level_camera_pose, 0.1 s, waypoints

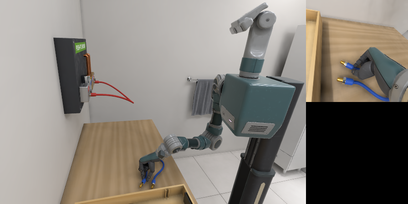R -7 621 619, -12 95 -28, -92 0 39, 2, tips 16 30 124, 17 50 125, 7 44 73, -10 40 65, -21 39 58. Base. Camera 635, 2 34 94, 100 -6 0
R498655405488595472408500539002t500500500i500500500m500500500r500500500l500500500 B500500500

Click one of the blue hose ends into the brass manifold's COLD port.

R498656405488595472408500539000t508555462i513450454m500500499r500500499l501500498 B500500501
